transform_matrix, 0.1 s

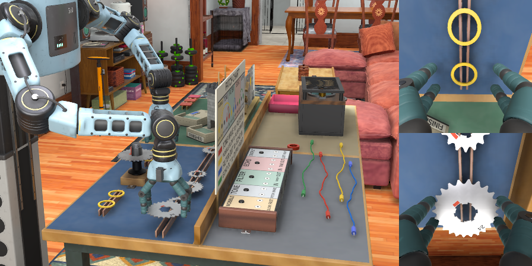R 507 -285 874, 0 0 -100, 100 0 0, 87, tips 19 -51 131, 19 52 131, -19 52 132, -19 -52 132. L 317 309 865, 0 0 -100, -100 0 0, 81, tips 19 48 131, 19 -50 131, -19 -49 131, -19 49 131. Base. Camera 899 -1581 1482, -22 93 -29, 97 23 -1
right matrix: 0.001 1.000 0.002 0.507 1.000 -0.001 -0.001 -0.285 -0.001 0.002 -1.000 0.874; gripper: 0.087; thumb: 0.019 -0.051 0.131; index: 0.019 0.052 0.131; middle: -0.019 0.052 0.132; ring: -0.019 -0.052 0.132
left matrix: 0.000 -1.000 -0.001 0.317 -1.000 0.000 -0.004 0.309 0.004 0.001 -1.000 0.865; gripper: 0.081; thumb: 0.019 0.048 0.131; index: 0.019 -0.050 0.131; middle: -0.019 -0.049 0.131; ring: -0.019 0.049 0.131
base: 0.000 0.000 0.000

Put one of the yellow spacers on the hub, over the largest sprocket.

right matrix: 0.001 1.000 0.002 0.506 1.000 -0.001 0.000 -0.284 0.000 0.002 -1.000 0.875; gripper: 0.072; thumb: 0.018 -0.036 0.132; index: 0.021 0.029 0.131; middle: -0.017 0.029 0.132; ring: -0.017 -0.031 0.132
left matrix: 0.000 -1.000 0.000 0.318 -1.000 0.000 -0.003 0.311 0.003 0.000 -1.000 0.856; gripper: 0.059; thumb: 0.019 0.033 0.116; index: 0.019 -0.038 0.121; middle: -0.019 -0.035 0.118; ring: -0.019 0.036 0.118
